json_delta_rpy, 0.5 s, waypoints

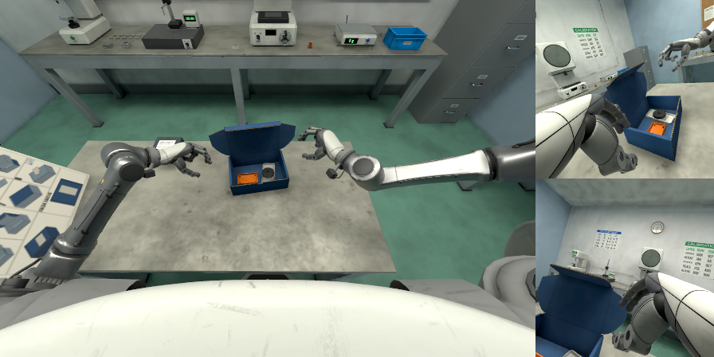R 576 -130 207, 43 53 -73, 82 11 56, 44, tips 14 21 134, 26 80 135, 7 81 135, -11 43 71. L 523 241 156, 3 -43 -90, -81 52 -27, 44, tips 14 -21 134, 26 -81 136, 6 -81 135, -11 -43 71. Base. Head 0 56. Camera 125 0 676, 56 0 -83, 0 -100 0

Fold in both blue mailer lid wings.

{"right": {"position": {"x": 51.5, "y": -26.6, "z": -17.7}, "rotation": {"roll": 12.3, "pitch": 17.4, "yaw": 4.7}, "thumb": {"thumb_x": -0.2, "thumb_y": -0.4, "thumb_z": 0.4}, "index": {"index_x": 0.0, "index_y": -0.1, "index_z": -0.1}, "middle": {"middle_x": -0.5, "middle_y": 0.6, "middle_z": -0.4}, "ring": {"ring_x": 0.0, "ring_y": 0.2, "ring_z": -0.3}}, "left": {"position": {"x": 25.7, "y": 15.9, "z": 8.2}, "rotation": {"roll": -10.4, "pitch": 7.8, "yaw": 15.2}, "thumb": {"thumb_x": -0.2, "thumb_y": -0.1, "thumb_z": 0.0}, "index": {"index_x": 0.0, "index_y": -0.4, "index_z": 0.0}, "ring": {"ring_x": 0.0, "ring_y": 0.7, "ring_z": -0.1}}, "base": {"forward": 0.0, "left": -0.1, "turn_left": 0.0}}
